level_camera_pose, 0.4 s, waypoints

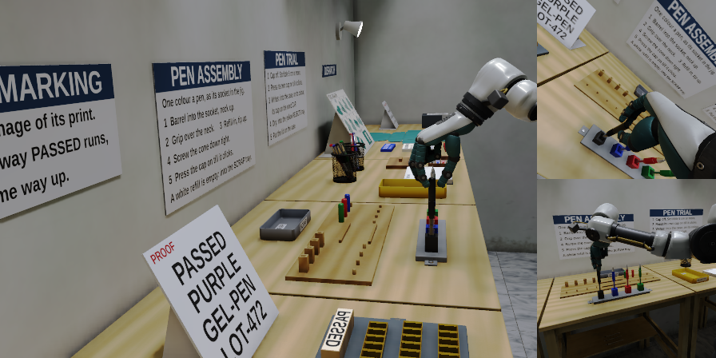R 314 237 1080, -8 100 2, -98 -8 20, 14, tips 14 32 124, 24 61 126, 6 62 126, -11 43 57, -22 41 52. Base. Camera 394, -1 20 98, 100 5 0
R578559520492600502402492520014t500500500i500500500m500500500r500500500l500500500 B500500500

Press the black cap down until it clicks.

R578557520492600502402492520014t501501500i500502500r501497508l501498507
